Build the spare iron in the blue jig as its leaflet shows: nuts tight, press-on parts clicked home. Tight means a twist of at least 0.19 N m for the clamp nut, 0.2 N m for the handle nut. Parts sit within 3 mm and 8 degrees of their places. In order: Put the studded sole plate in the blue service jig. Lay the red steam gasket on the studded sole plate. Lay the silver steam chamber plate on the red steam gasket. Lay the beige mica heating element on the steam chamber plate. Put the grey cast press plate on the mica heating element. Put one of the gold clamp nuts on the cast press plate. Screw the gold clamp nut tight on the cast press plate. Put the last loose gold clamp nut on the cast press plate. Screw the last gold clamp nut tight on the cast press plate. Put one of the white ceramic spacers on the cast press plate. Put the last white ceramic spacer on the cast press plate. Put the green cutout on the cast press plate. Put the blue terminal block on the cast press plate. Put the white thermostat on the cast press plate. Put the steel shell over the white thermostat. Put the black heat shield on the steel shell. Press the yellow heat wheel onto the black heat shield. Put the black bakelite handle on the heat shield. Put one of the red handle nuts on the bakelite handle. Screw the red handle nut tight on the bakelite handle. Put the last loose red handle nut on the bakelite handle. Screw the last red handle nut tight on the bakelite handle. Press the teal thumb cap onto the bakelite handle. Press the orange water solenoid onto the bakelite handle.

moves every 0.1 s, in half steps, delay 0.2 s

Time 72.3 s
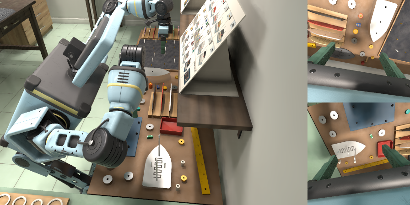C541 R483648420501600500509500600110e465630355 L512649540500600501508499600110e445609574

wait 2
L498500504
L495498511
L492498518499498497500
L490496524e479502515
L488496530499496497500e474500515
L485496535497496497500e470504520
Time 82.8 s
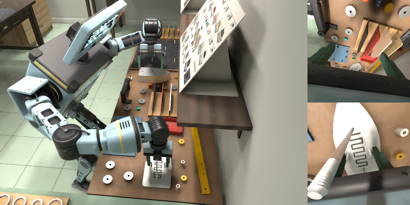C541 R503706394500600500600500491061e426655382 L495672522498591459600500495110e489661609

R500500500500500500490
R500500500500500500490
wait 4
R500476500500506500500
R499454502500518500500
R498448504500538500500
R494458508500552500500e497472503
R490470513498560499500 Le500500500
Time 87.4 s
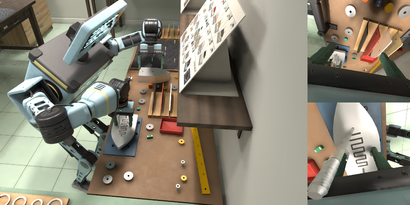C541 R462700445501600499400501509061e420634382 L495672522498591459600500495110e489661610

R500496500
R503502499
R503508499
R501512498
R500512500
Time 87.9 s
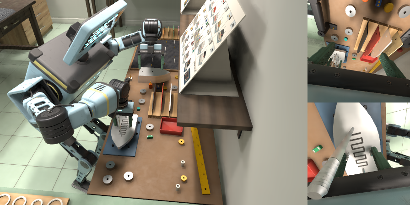C541 R463700445500600500400500509061e420635382 L495672522498591459600500495110e489661609

R499512502
R499510502
hold
R498498499
hold
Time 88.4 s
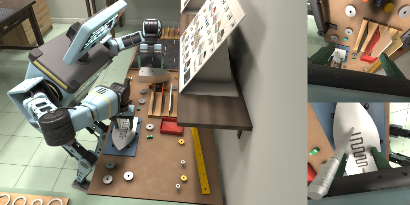C541 R463705445501600500400501509061e421637382 L495672522498591459600500495110e489661609

hold
R500502500502500501515
hold
hold
hold
hold
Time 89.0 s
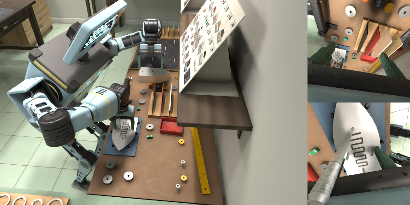C541 R463705445501600501400501509076e420637381 L495672522498591459600500495110e489661609

hold
R500476500 L520518478493502501460
R500452500 L542536457484504502460
R502442501 L549546449482504501460
R500448500e489468506 L549544451485502500460
R498466499e493478506 L549544449483502499460
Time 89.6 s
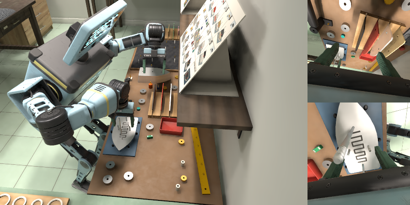C541 R463697445501600501400501509076e419634381 L502678515496587452600501493078e491666607

L548540453483504499460
L529526471489502500500
L510508491
R500500500
L500498500
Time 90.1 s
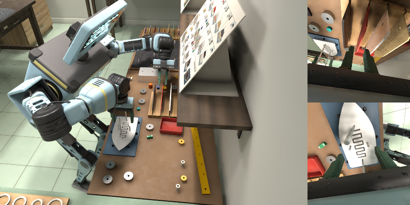C541 R463692445501600501400501509076e418631382 L511686506494582443600500491024e492673604

hold
hold
hold
L501498498
hold
L500500500
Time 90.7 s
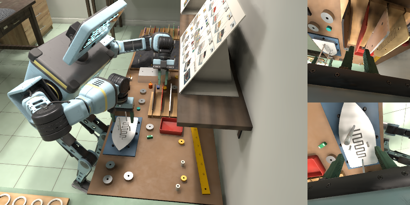C541 R463693445501600501400500509076e418631382 L511686505495582443600500491024e492672604

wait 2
L500518496
L499538491
L498546488
L500544489
L498544490
